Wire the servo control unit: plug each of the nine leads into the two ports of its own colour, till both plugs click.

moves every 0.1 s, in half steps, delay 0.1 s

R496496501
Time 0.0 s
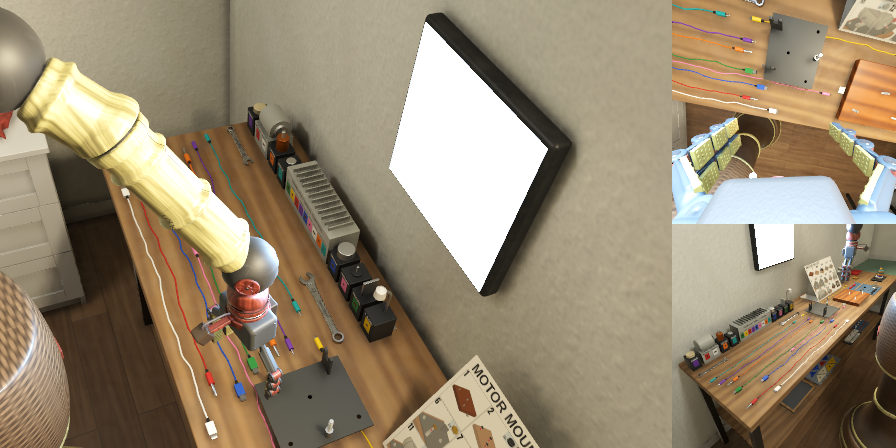C547 R493753395500600500564500423132e423606395

B501503499
B504511495
B509521489
B514531484
B517540480
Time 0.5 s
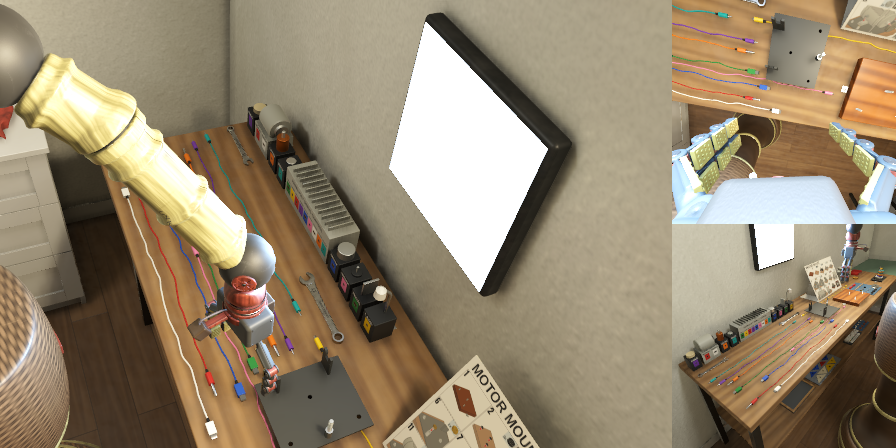C547 R492753397499600500563501422132e421606399

B520548476
B523554473
B526558471
R499498496 B527560470
B526560470
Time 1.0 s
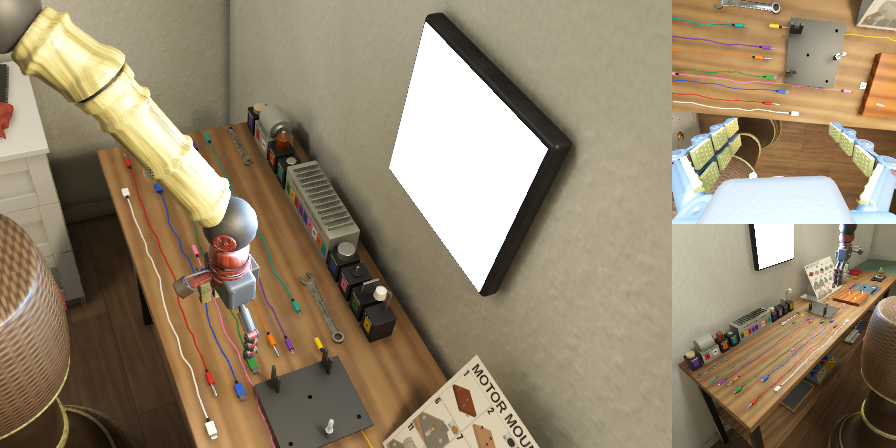C547 R483753416500600500554500416132e414606421

B525558471
B523554473
B521549476
B518542479
B514533483
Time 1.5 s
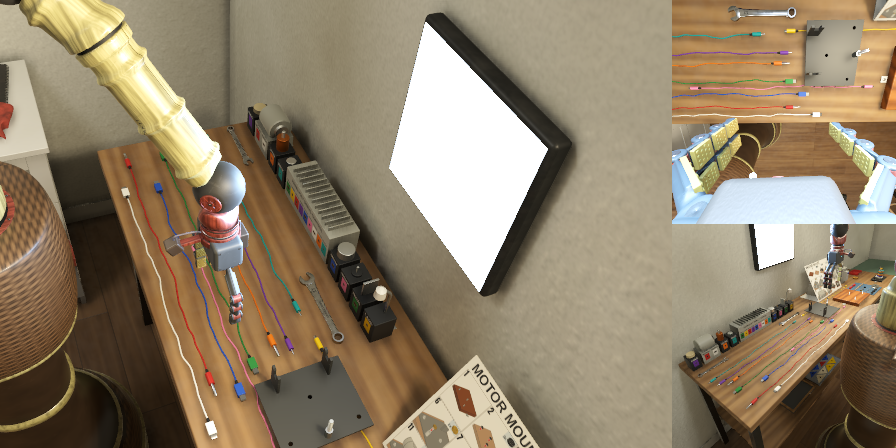C547 R477753434500600500545500411132e409606447

B510523488
B506513494
hold
hold
hold
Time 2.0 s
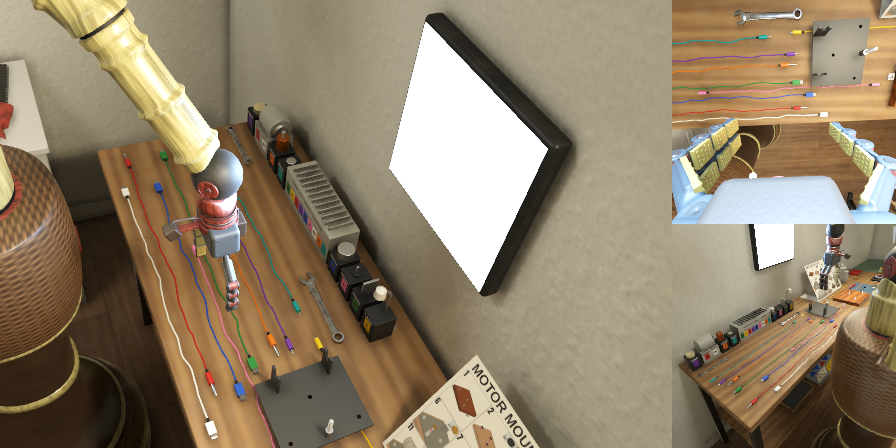C547 R476753440500600500543500410132e408606456

hold
hold
hold
hold
hold
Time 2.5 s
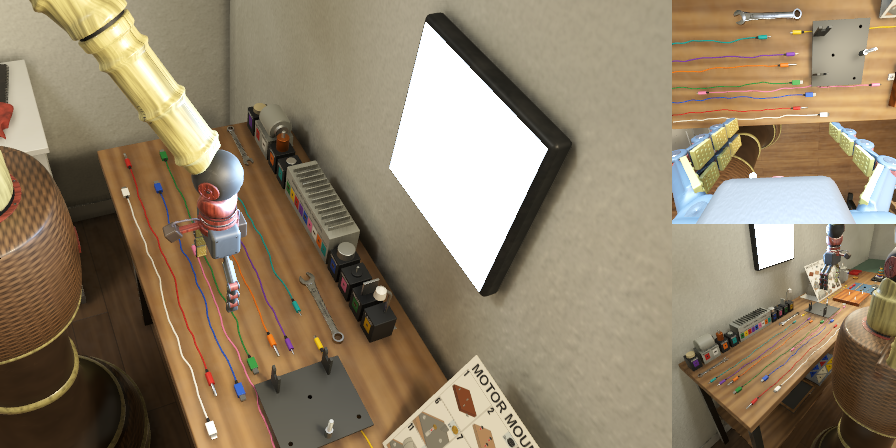C547 R476753440500600500543500410132e408606456

hold
R509510512500508500460
R522528526500520500460
R537550541500538500460
R549564551500554500500
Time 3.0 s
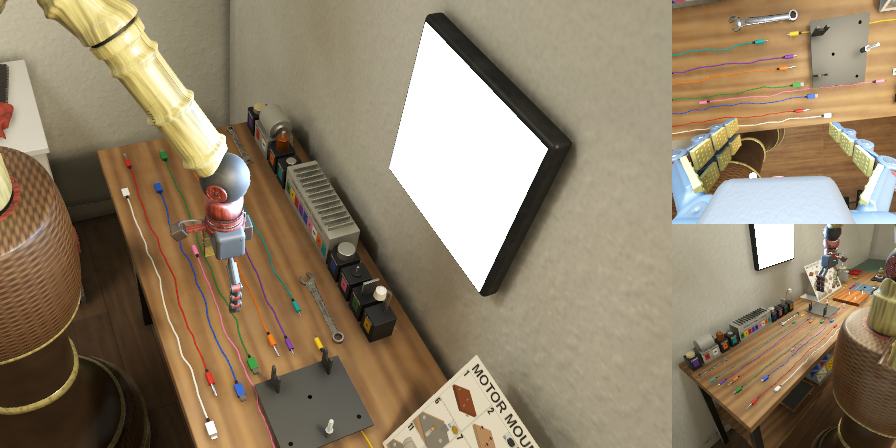C547 R479758443499600500532500405132e411608457

R553570557500564498460
R550568555500570498460
R547564551500572498460
R547562551501572496460
R547562551501572496460
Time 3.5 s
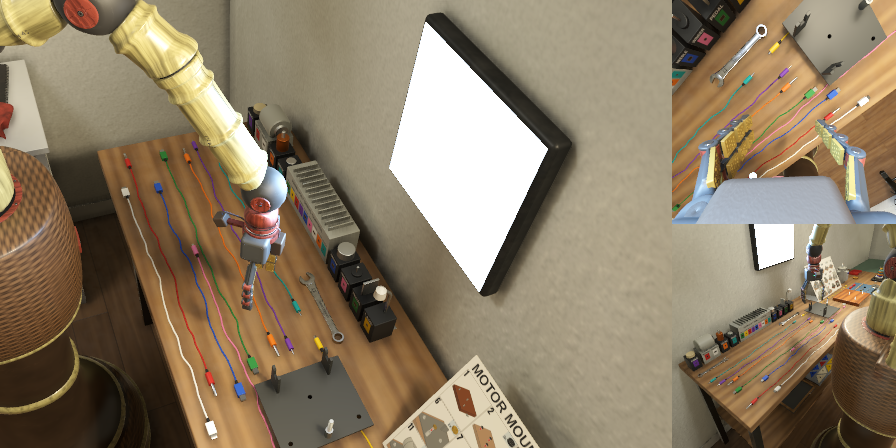C547 R494777457498600500469499405094e429623463

R550564553500572498500
R555566556500568498500
R555566556501564496500
R549558549501552496500
R540544543502536498500
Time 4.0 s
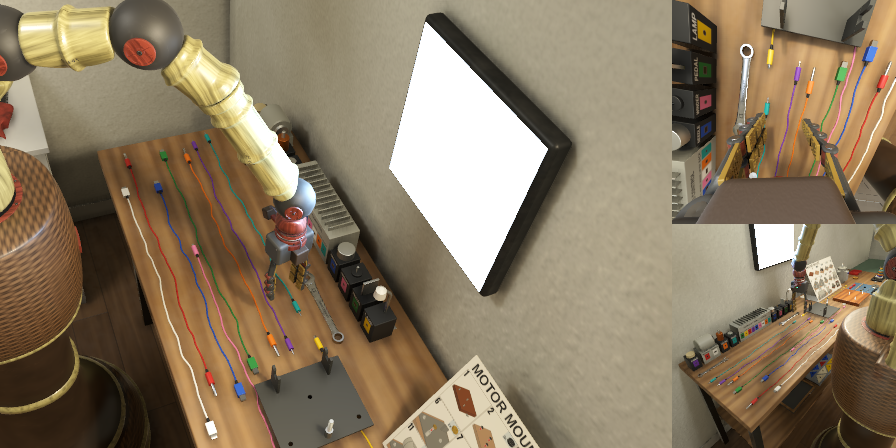C547 R509796472499600500419499442059e444642471

R529528533502520498500
R519516523
R510504510
R503500504
hold
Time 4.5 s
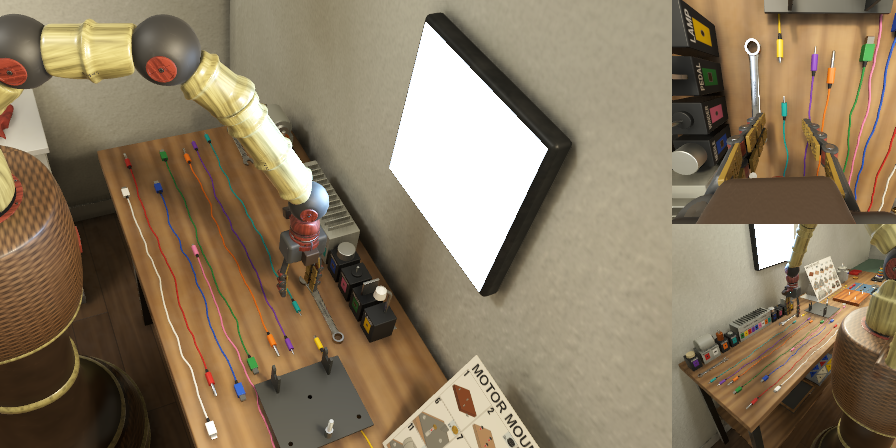C547 R516803478499600500412500453059e449651475

hold
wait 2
R496494501
R494492501
R494492501
hold
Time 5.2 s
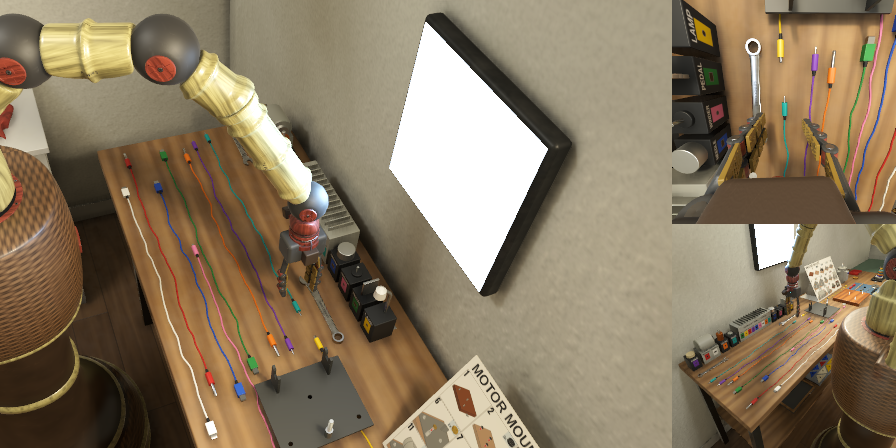C547 R515803478500600500412500453059e449651475

hold
R498512500500502500462
R496528501
R494540499500504500500
R496542501500504498500
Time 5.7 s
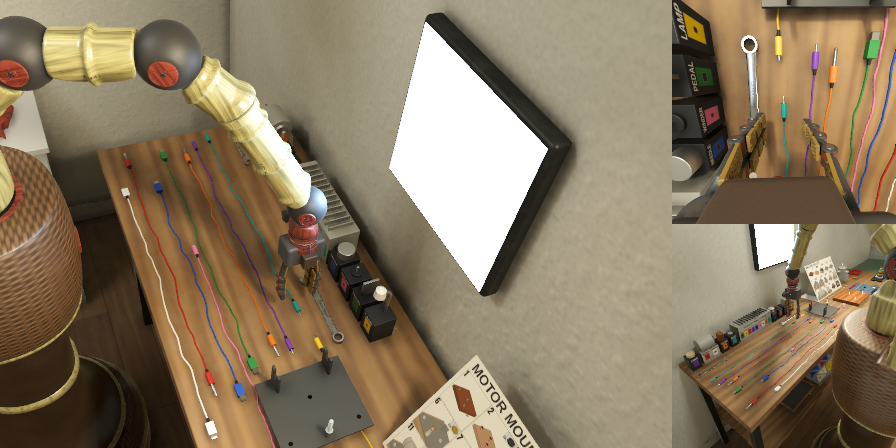C547 R515807478499600500411500454056e450654475

R498542500
R496538501
R496528501
R496516501
R498506500
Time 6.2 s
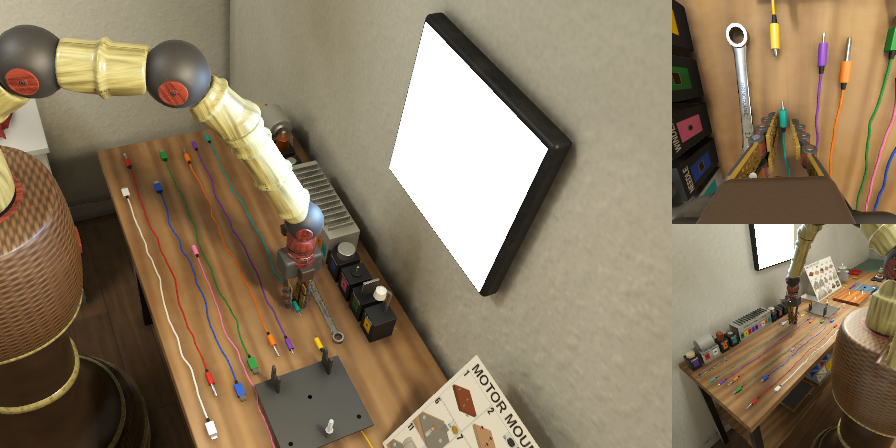C547 R515818478500600500411500455021e453662475

hold
R496502501500500500479
hold
hold
hold
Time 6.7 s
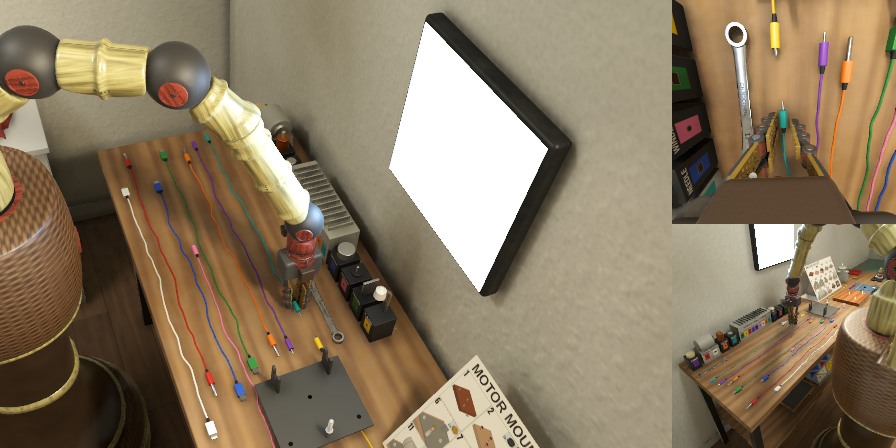C547 R515818478500600500411500455020e454663475

hold
hold
hold
hold
hold
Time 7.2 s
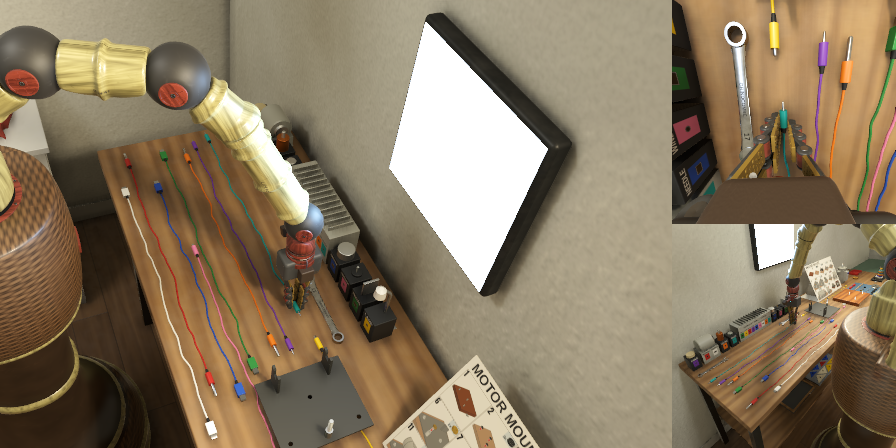C547 R515818478500600500411500455011e454663475

hold
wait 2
R498480500
R498458502500496500500
R498440509500474500500
R495438515500448500500
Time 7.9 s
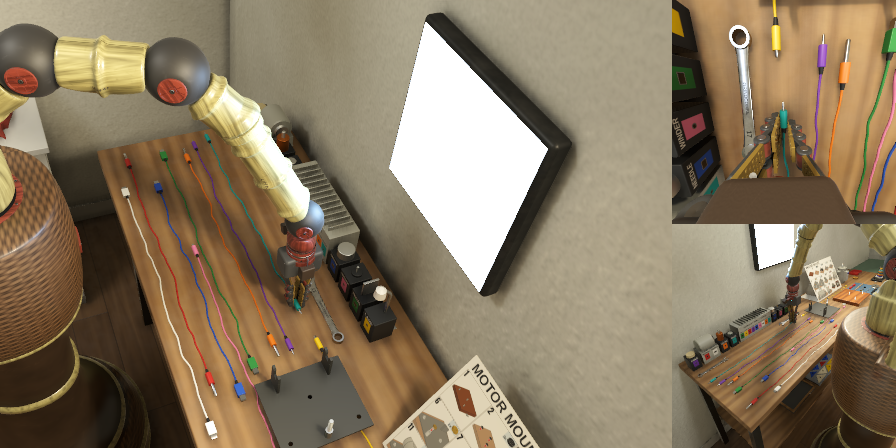C547 R515815478500600500411500454010e452660475

R495444526500436500500
R495456536498432500500
R497470544498430500500
R495478546500430500500
R495484546500430502500
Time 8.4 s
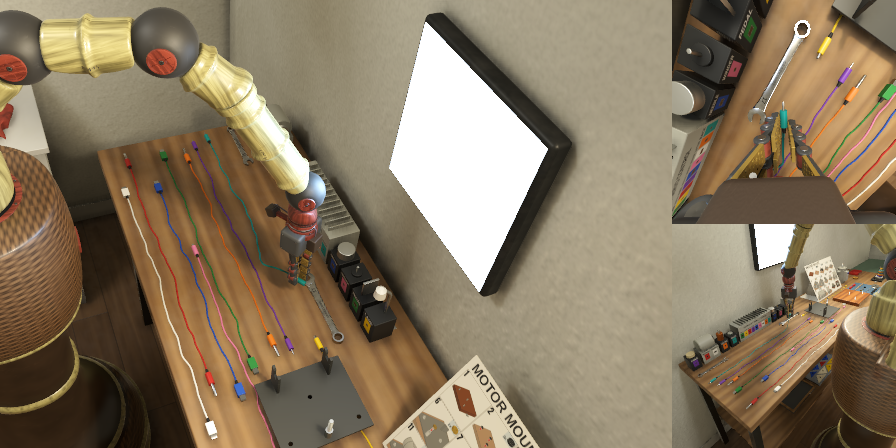C547 R515802486501600500451500413010e448651480

R496486548500430500500
R496490550500430500500
R494496552500432500500
R498506549502438500500
R499516545502448500500
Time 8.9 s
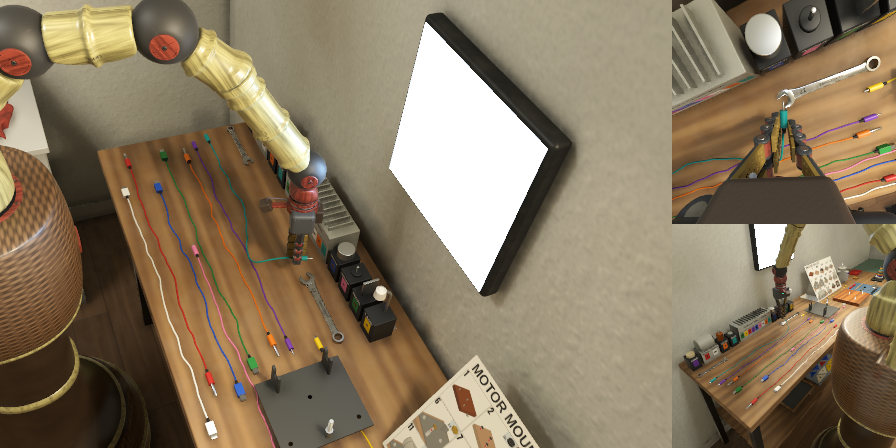C547 R514800499500600500516500401010e447650488

R503530534500466500500
R507538523500482500500
R510534516
R512518510
R509504504
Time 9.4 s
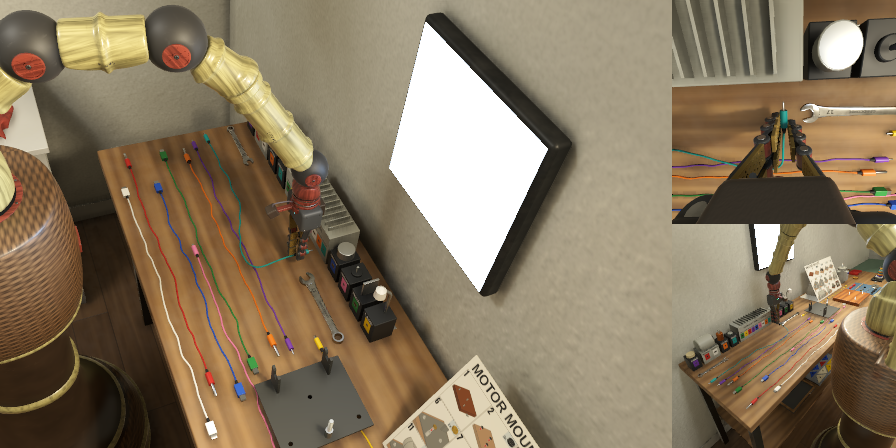C547 R516809508499600500543500410010e450658493

R502498502
R502496502
hold
hold
hold
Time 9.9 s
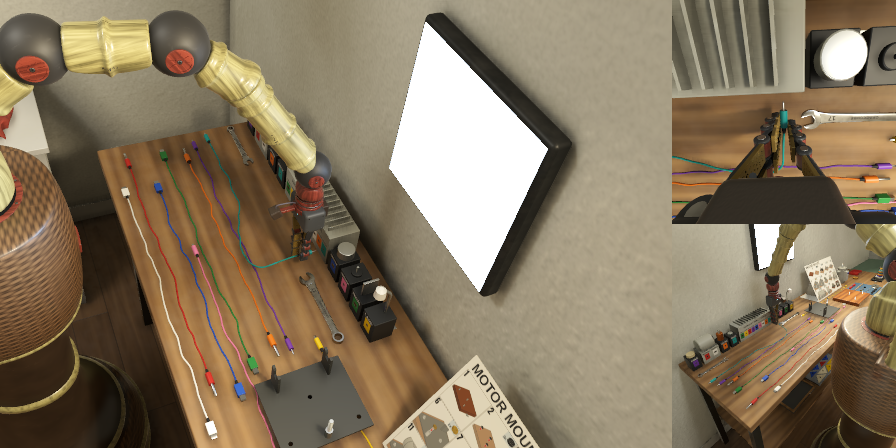C547 R518810509500600500543500410010e451660494

hold
hold
R498496498
hold
R498496498
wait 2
R504496501500498500500
R511496502500496498500
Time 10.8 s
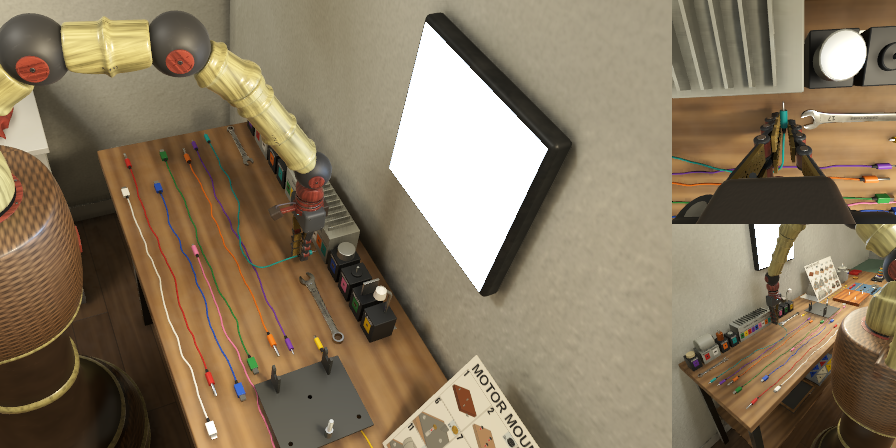C547 R518810509500600500543500410010e451660493

R507496503
R500496502500498500500
R498496500
hold
hold
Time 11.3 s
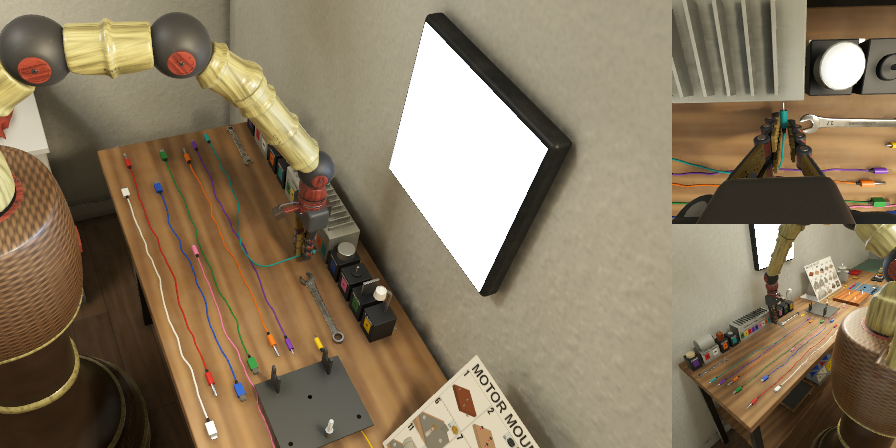C547 R520810509500600500545500411010e451661494

R505496503
R513496505
R514496507
R512496508
R511496506
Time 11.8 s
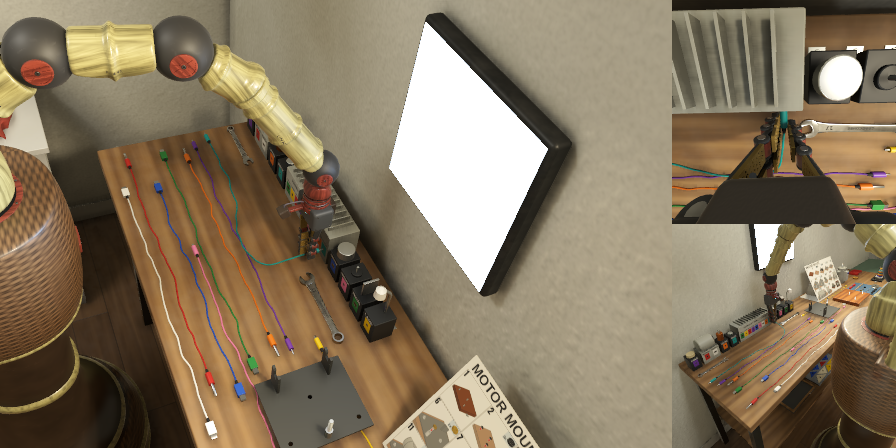C547 R522810511500600500545500411010e452663494

R514494507
R516492509502500498500
R519490510501500496500
R521488512
R523488514
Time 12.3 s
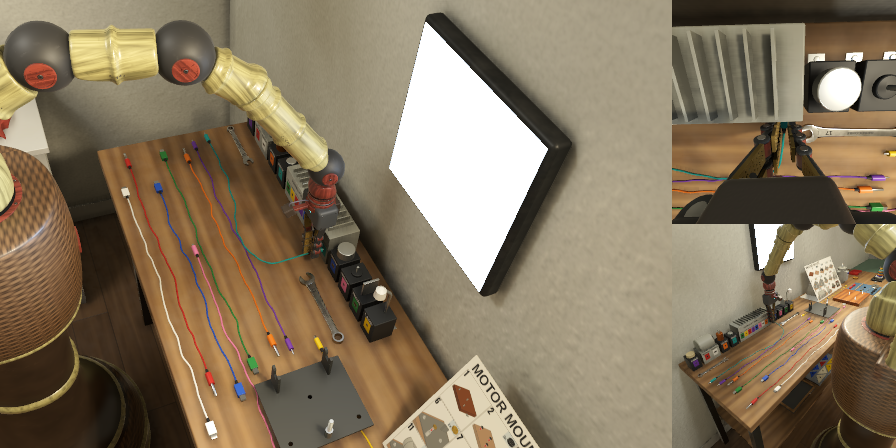C547 R525810512499600499545500411010e453665495

R520488510503498495500
hold
R516488509503500493500
hold
hold
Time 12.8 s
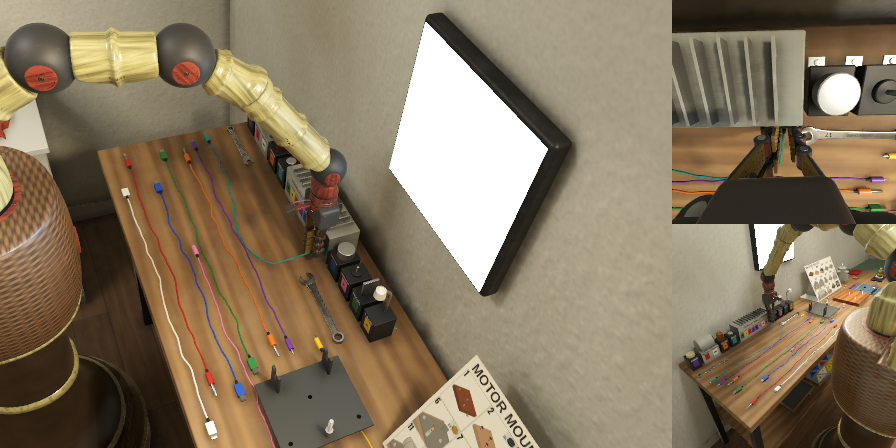C547 R525810512499600500545500411010e453667495

R507492505501500496510
R498496500502500498505
R496496499
hold
R494496499
hold
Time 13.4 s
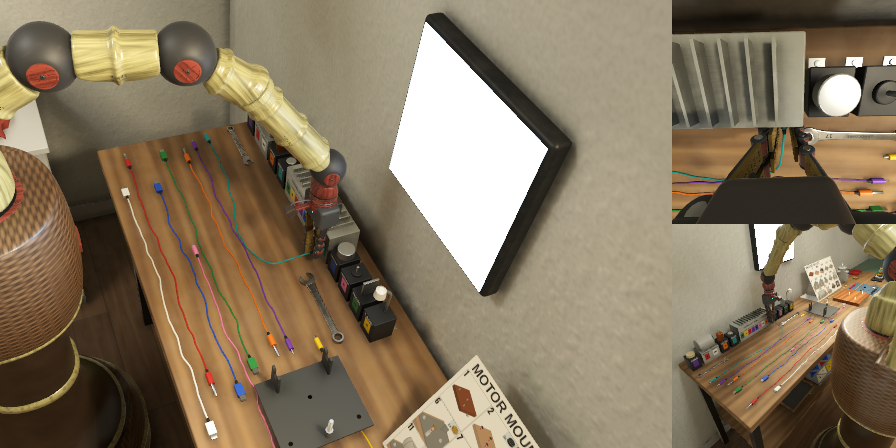C547 R526810512499600500545500411020e453666495

hold
hold
hold
hold
R493476497
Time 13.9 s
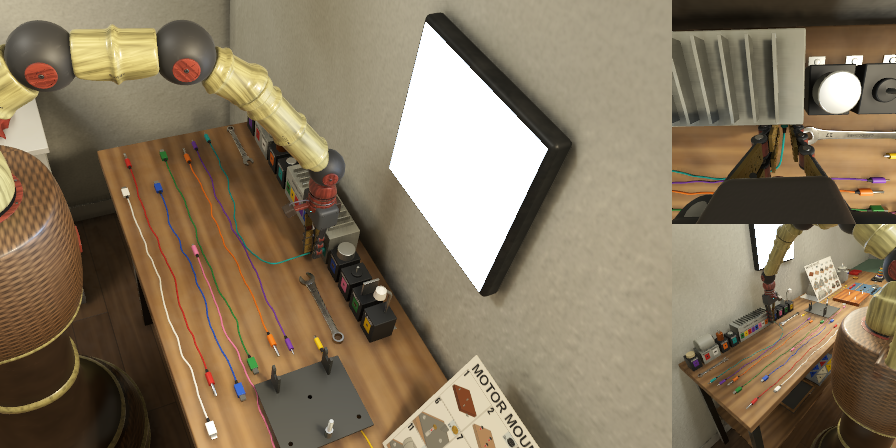C547 R525810512500600500545500411015e453665495

R484456501500498500531
R465444528500492498500
R440450557500482500500
R427466582498472500500
R424488597498464500500
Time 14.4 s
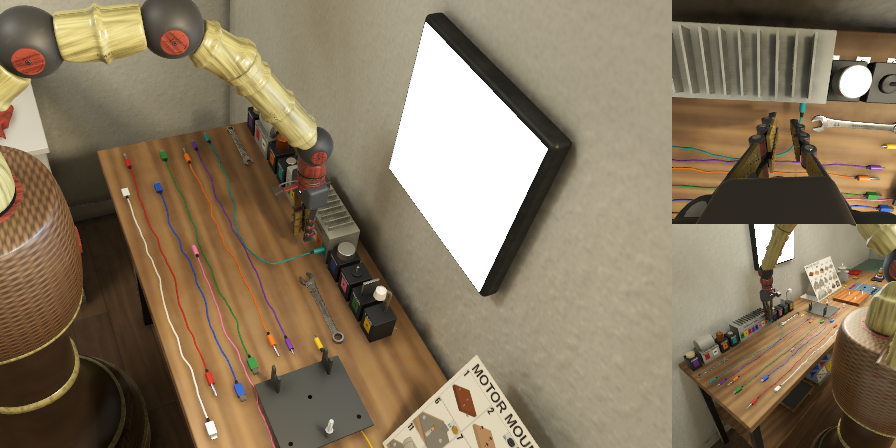C547 R516799520501600500553500415023e447654498

R423500604500458502500
R423502602500456502500
R423500600500452500500
R423498600500450500500
R423498600502448502500
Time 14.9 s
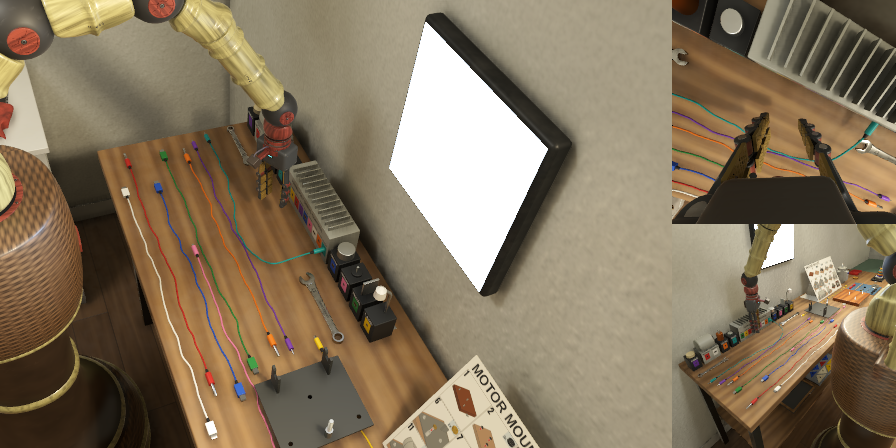C547 R495800549501600499583499445046e437649515

R423500600502446502500
R425500599500446502500
R425500599500448502500
R425500599502448502500
R424500597502450502500
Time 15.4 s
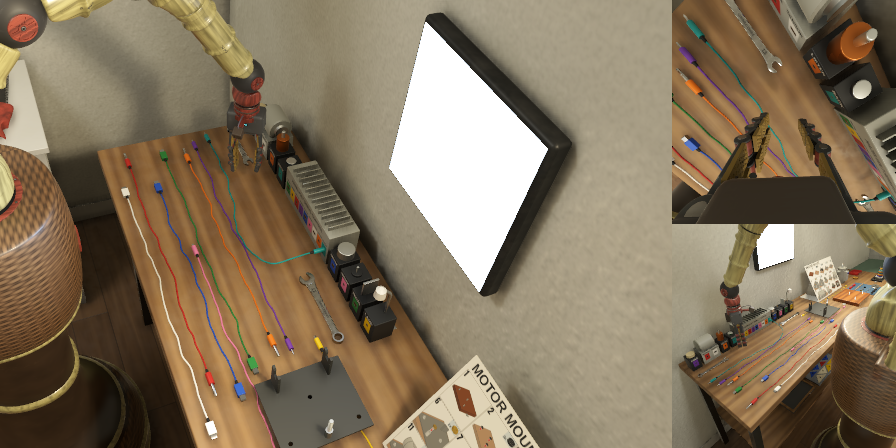C547 R475801577500600499600500492046e425649532

R424498597502452502500
R424498597502454500500
R428502595502460500500
R432506588502466502500
R444510575502474502500
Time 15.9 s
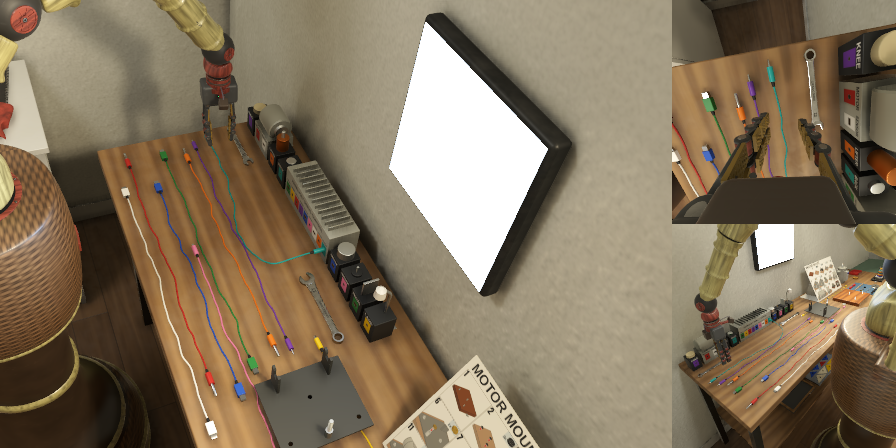C547 R454802605501600499594500534046e412653547

R454514556500482502500
R469514537
R482512522502498500500
R491506508
R496500501
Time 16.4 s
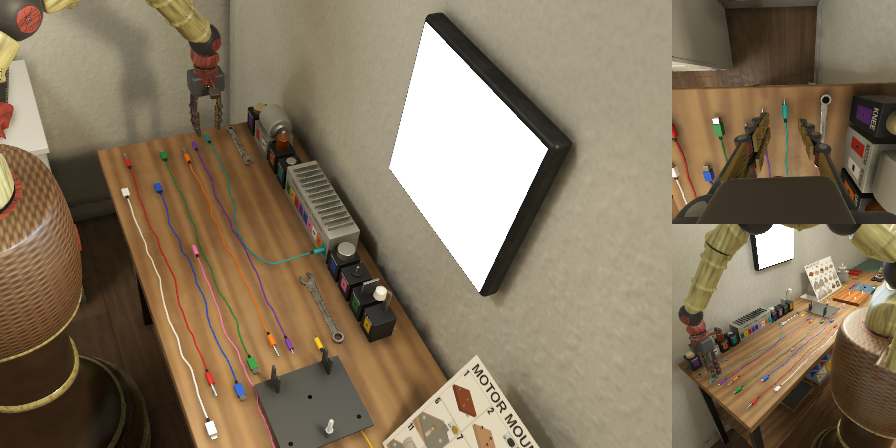C547 R445806617500600499589500545046e406660556

hold
hold
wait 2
R501496496
R501496494
hold
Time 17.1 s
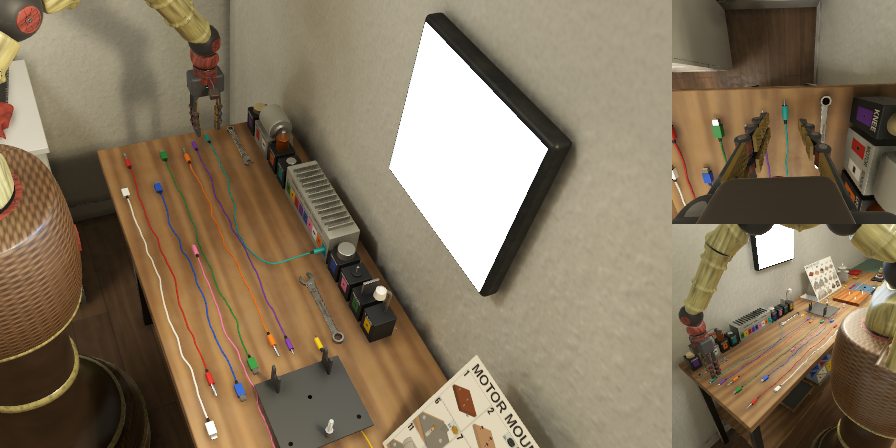C547 R445807617500600500589500545046e406660556

hold
hold
R502520498500500500475
R505542497
R503550495
R502538498
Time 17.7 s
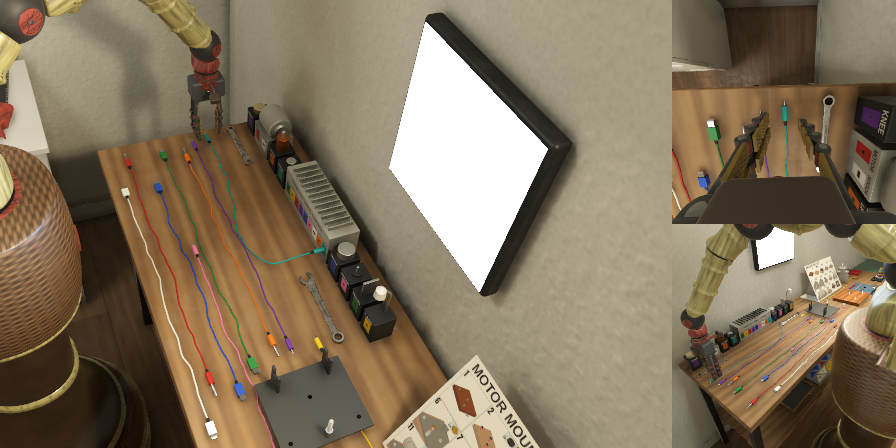C547 R446812617500600499589501545046e407664557

R499526496
R497512496
R497504496
R497504496502500500478
hold
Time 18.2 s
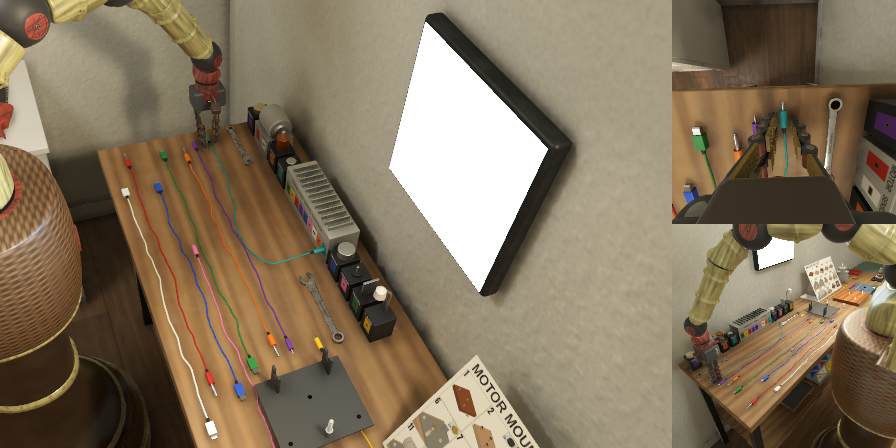C547 R446818617500600500589500545021e408670558

hold
hold
hold
hold
hold
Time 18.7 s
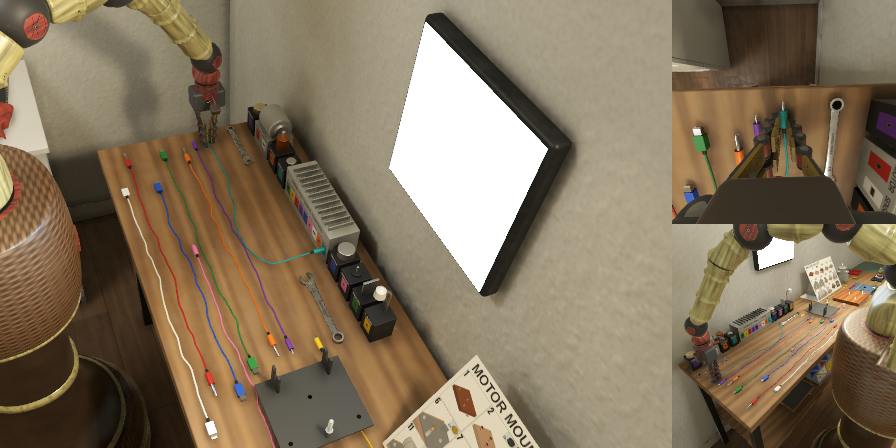C547 R446818617500600500589500545010e408670558

hold
R502480498
R503456495500504500500
R514428481500526500500
R526418460500552500500
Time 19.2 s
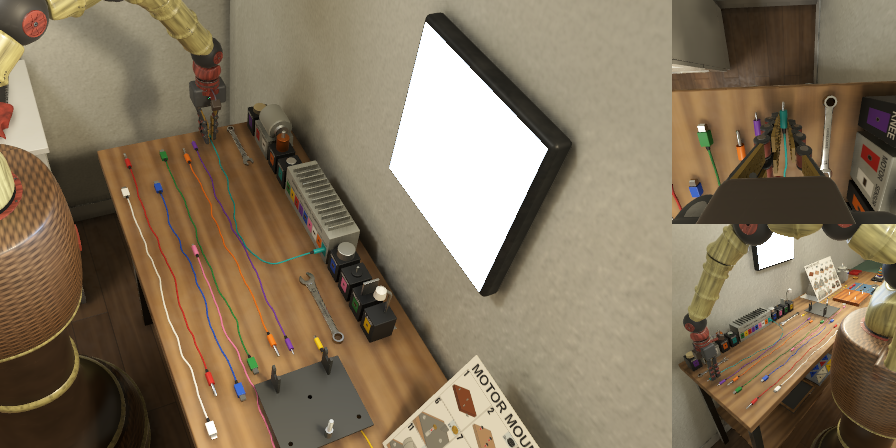C547 R447813617500600500591500541010e408666557

R543434440500566500500
R555462429498570500500
R557482429498572502500
R556488433500572500500
R553490432500572500500
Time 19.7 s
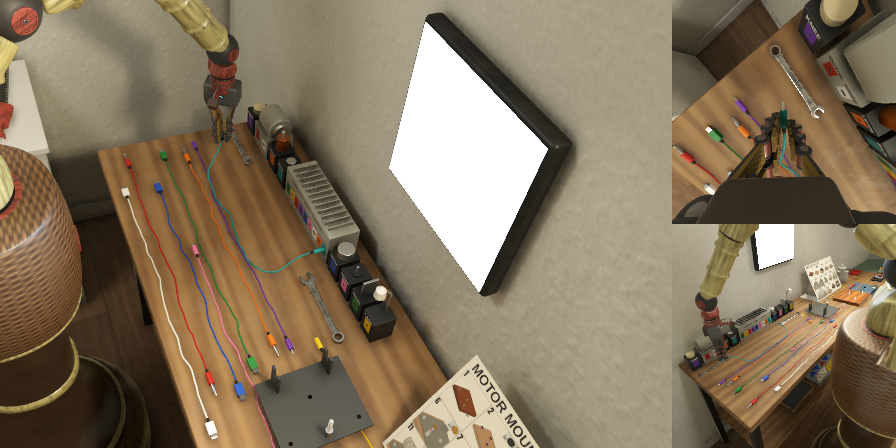C547 R460801600500600501598500479010e414653547

R553488430498572500500
R554488427498572500500
R558492427500570498500
R559504429500564498500
R556514435500554500500
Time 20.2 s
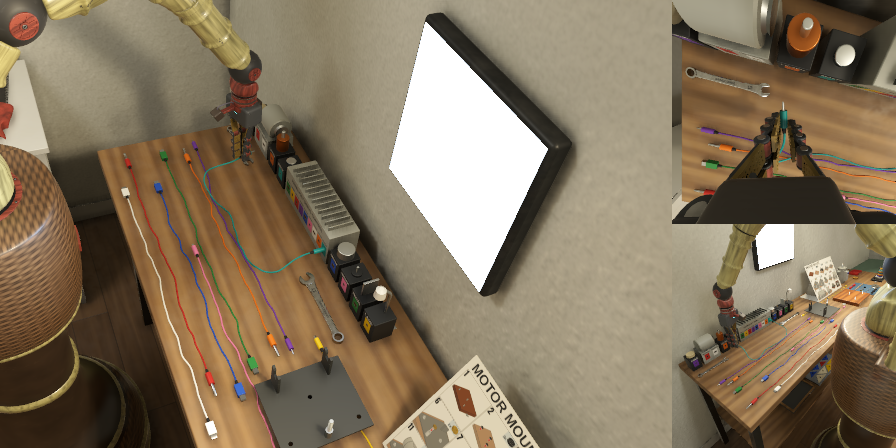C547 R476800581500600500563500422010e423650536

R542532457500536500500
R530542479500518498500
R519538494
R515520501
R508506500
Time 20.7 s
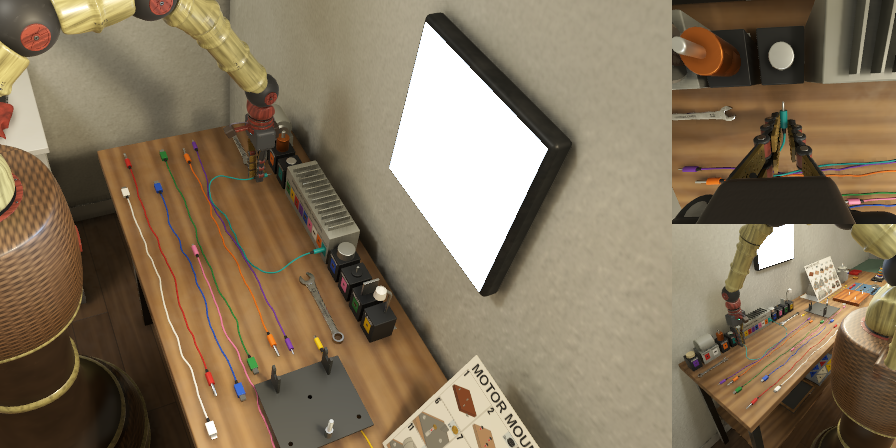C547 R485809574500600500543500410010e431658532

R506498501
hold
R500496498
hold
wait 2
R506496501
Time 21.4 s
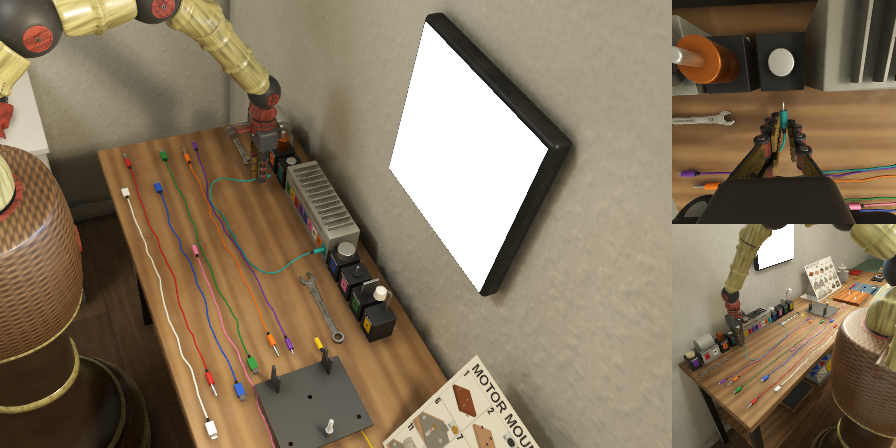C547 R487810574500600500543500410010e432660532

R515496505500498500500
R517496505
R515496505
R511498504
R511496504
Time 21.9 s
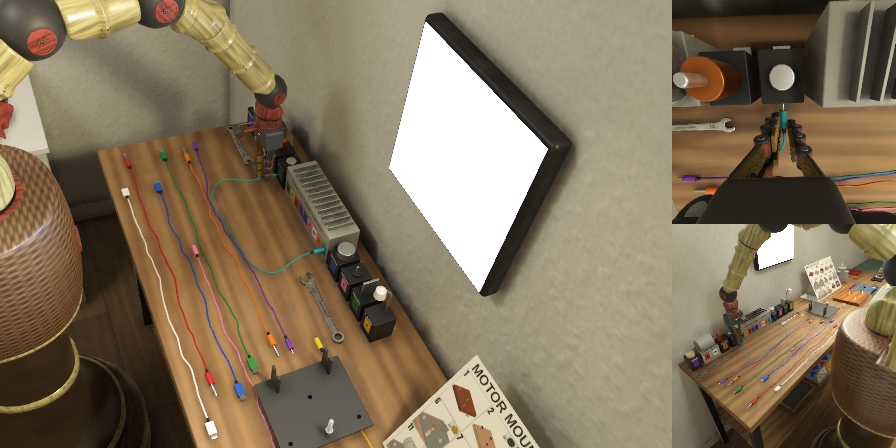C547 R490810576500600500544500410010e433663532

R513494503
R515492505
R518490507502500498500
R522488510
R522488510503500495500
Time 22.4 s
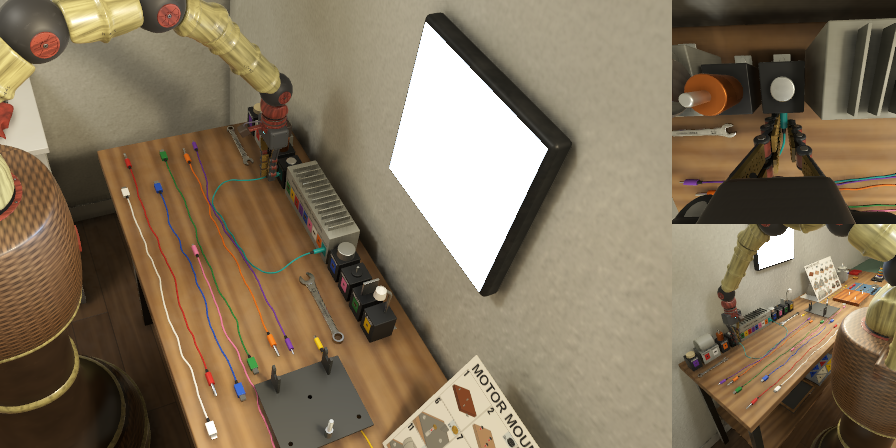C547 R493810577499600499544500410010e434665533

R527486511
R522486510
hold
hold
R509492504503500495510
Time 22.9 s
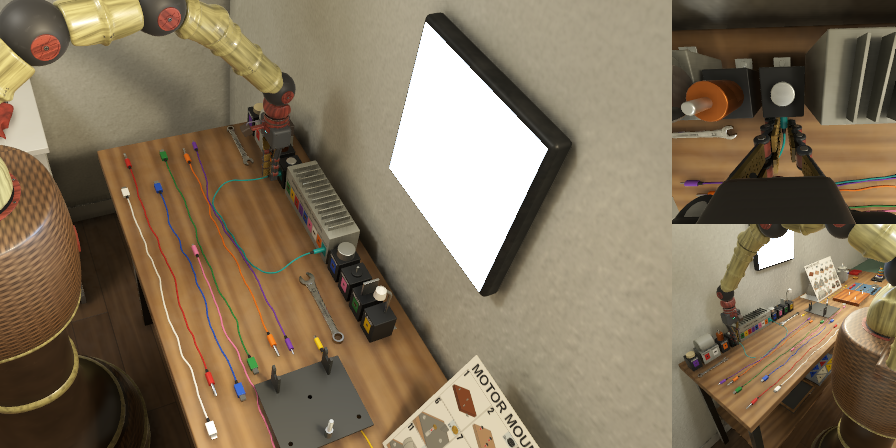C547 R494810578499600499544500410010e435667533

R500496500504500497505
R498496498
hold
hold
R497496496500500498500
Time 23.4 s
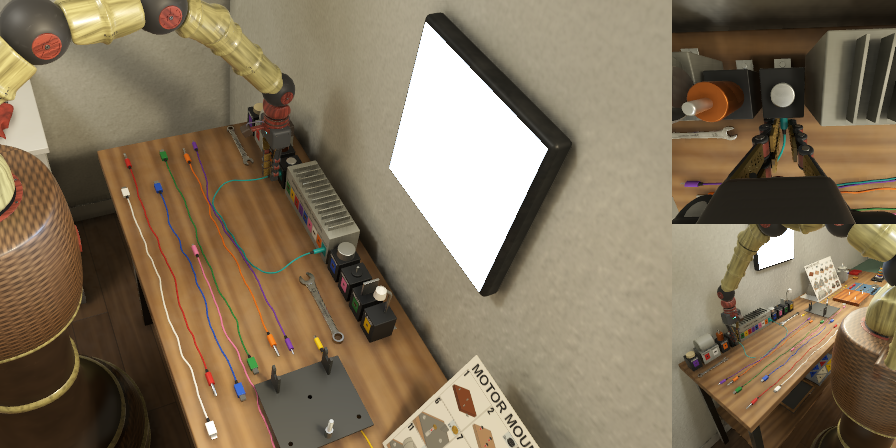C547 R495810578500600500544500410015e435666533

hold
hold
hold
hold
R495476495
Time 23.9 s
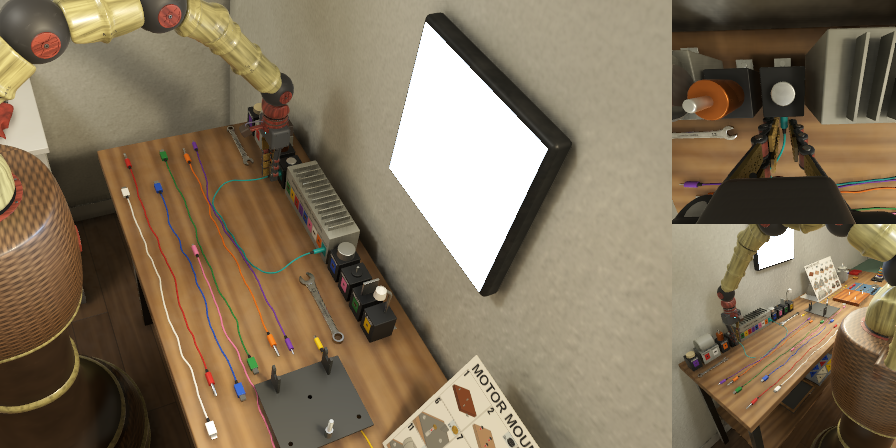C547 R494810578500600500544500410015e434665533

R493454485500498500531
R500442453500492500500
R511450414500484500500
R526468388500472500500
R536490376500464502500
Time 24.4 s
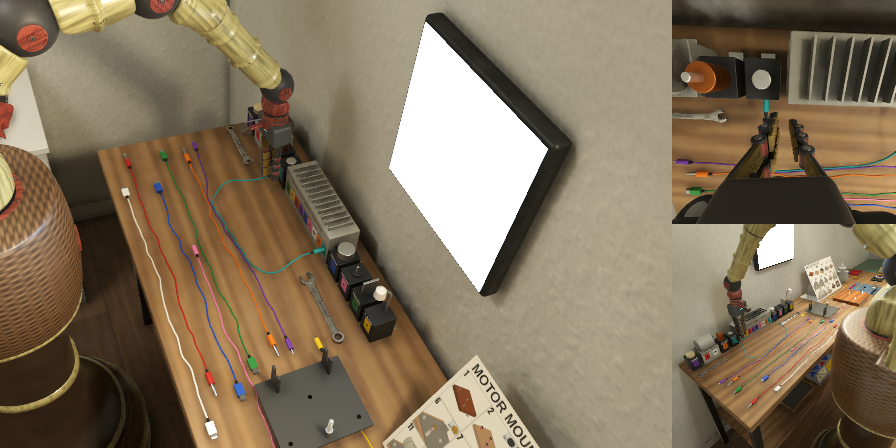C547 R496799565501600500552500415018e433654526

R540502375498458502500
R538500376498454500500
R536500376498450498500
R535500374498448498500
R537498374500446500500
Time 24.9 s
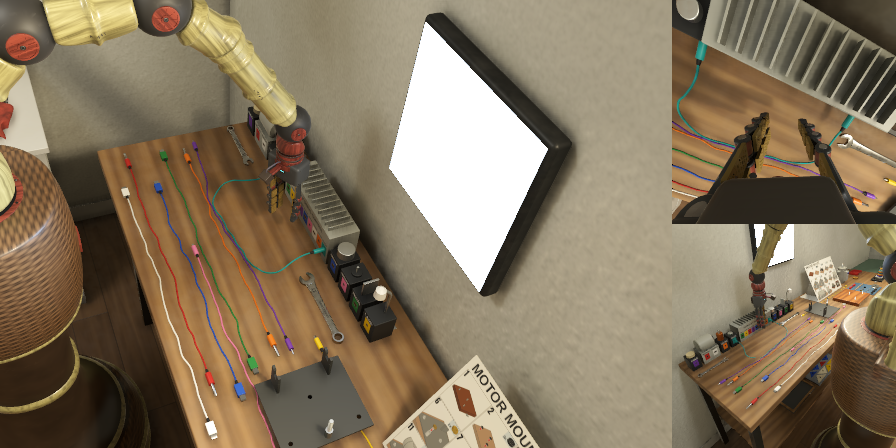C547 R506800531500600500583500445046e441650507

R537498374500446500500
R537500374498446498500
R538500376498446498500
R538500378498446498500
R538500378498448498500
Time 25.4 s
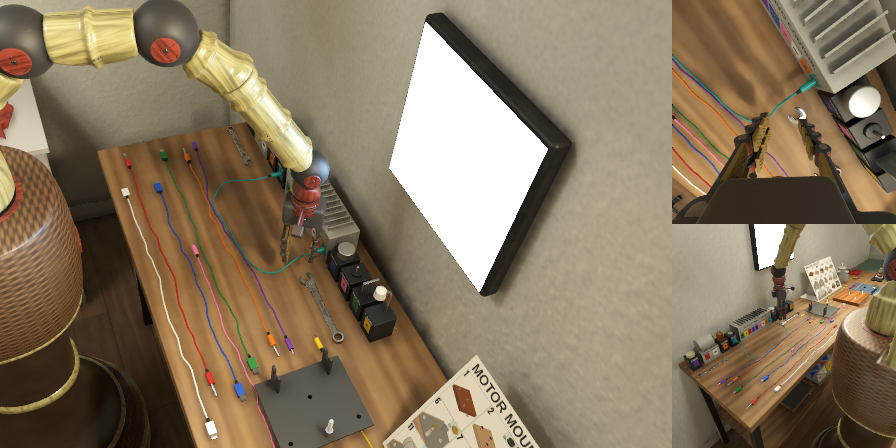C547 R517800497500600501600500492046e447651487

R536500376498450498500
R536500376498454498500
R535502382498460500500
R533504391500464500500
R528510408500472498500
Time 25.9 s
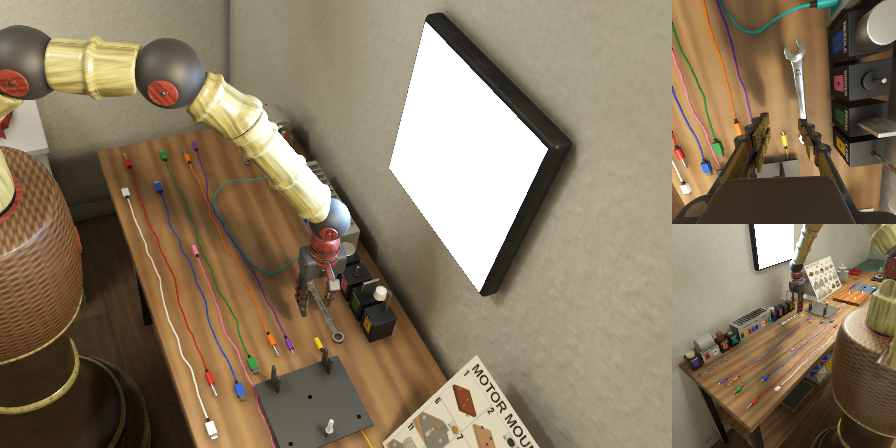C547 R527802463499600501594500535046e452657468

R520516427498480498500
R515514452
R506512472498496498500
R501506487
hold
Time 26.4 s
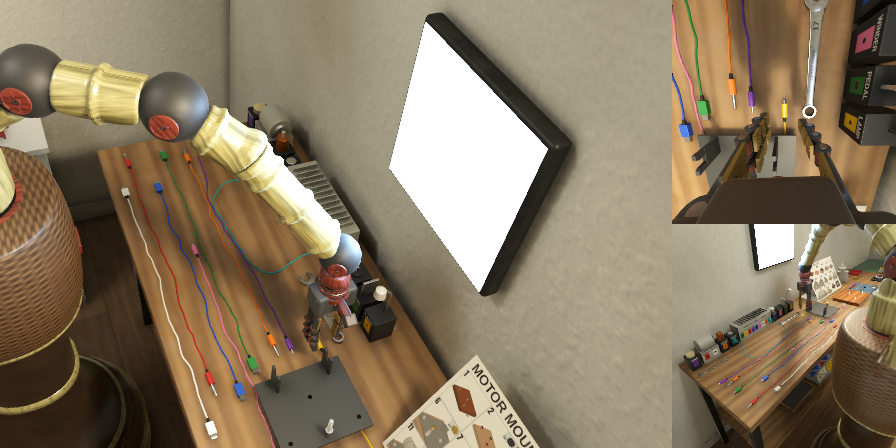C547 R532806447499600500588500547046e455665458

hold
hold
R498498500
hold
hold
